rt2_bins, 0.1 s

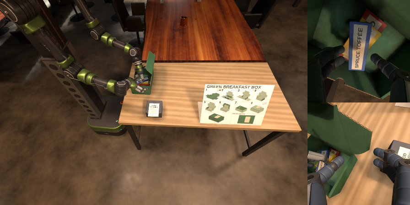R 579 -176 982, 58 44 -69, 53 -85 -9, 57, tips 0 -37 146, 12 36 147, -12 36 147. L 520 -3 873, -1 -1 -100, 47 -89 0, 50, tips 0 32 145, 12 -35 146, -12 -35 146. Base. Camera 808 -881 1817, -13 55 -82, 99 12 -7

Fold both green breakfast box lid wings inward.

0 128 128 128 128 128 128 141 128 128 128 128 128 128 128 128 128 124 132 140 128 125 125 142 128 128 128 128 129 128 128 129 128 128 128 128
